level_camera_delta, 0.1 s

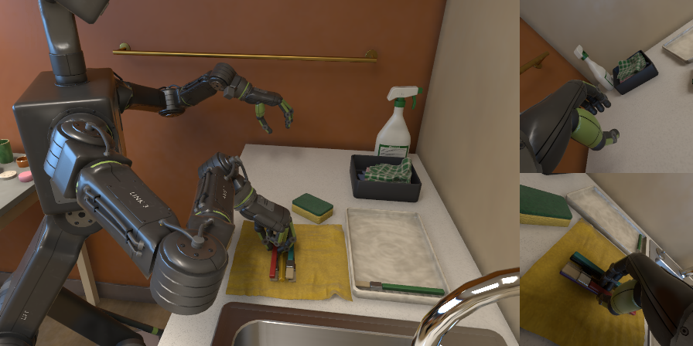R 35 545 700, 6 100 0, 99 -6 -8, 9, tips 16 36 124, 23 60 125, 6 60 125, -10 42 58, -22 41 52. L 58 416 1112, 35 94 0, -94 35 1, 41, tips 15 -19 124, 21 -75 125, 4 -75 125, -13 -76 122, -28 -77 109. Base. Camera 1483, 0 46 89, 100 0 0

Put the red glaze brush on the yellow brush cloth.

R499500501500500500504t500497500i500503500m500502500r500501500l500500500 L500500500500500500501t500500500i500500500m500500500r500500500l500500500 B500500500
